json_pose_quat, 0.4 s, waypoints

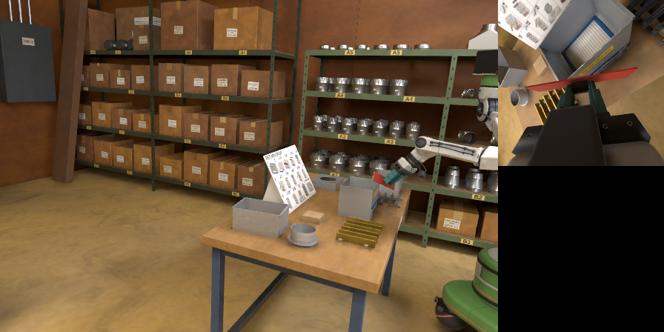R 735 -122 189, 47 -42 -78, -88 -30 -37, 29. Base. Camera 1842 1213 604, -30 -93 -22, -95 30 4
{"arm": {"position": [0.735, -0.122, 0.189], "rotation": [0.017, 0.733, -0.592, 0.334], "gripper": 0.029}, "base": [0.000, 0.000, 0.000]}

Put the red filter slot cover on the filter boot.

{"arm": {"position": [0.717, -0.149, 0.124], "rotation": [0.119, 0.830, -0.416, 0.353], "gripper": 0.000}}
